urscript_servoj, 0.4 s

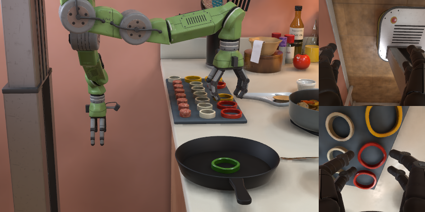R joints -11 -1 65 37 44 -125 39, 542 -106 971, 0 0 -100, 96 28 0, 65, tips 19 -40 147, 18 41 147, -18 40 147, -18 -40 147. L joints 87 -50 34 71 17 -64 21, 86 284 679, 0 0 -100, 0 -100 0, 126, tips 18 74 147, 18 -74 147, -18 -74 147, -18 74 147. Torso joints 828. Base. Camera 259 -1703 1455, 4 95 -31, 100 -4 0
servoj([-0.1970, -0.0227, 1.1310, 0.6444, 0.7627, -2.1769, 0.6733]) # right
rq_move(124) # right
set_thumb([0.019, -0.040, 0.147]) # right
set_index([0.018, 0.041, 0.147]) # right
set_middle([-0.018, 0.040, 0.147]) # right
set_ring([-0.018, -0.040, 0.147]) # right
servoj([1.5106, -0.8784, 0.5906, 1.2448, 0.3036, -1.1209, 0.3636]) # left
rq_move(0) # left
set_thumb([0.018, 0.074, 0.147]) # left
set_index([0.018, -0.074, 0.147]) # left
set_middle([-0.018, -0.074, 0.147]) # left
set_ring([-0.018, 0.074, 0.147]) # left
set_torso([0.828])
set_base([0.000, 0.000, 0.0000])

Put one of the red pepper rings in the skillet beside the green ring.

servoj([-0.1939, -0.0074, 1.0837, 0.6450, 0.7334, -2.1276, 0.6407]) # right
rq_move(123) # right
set_middle([-0.018, 0.041, 0.147]) # right
set_base([0.000, 0.000, 0.0001])
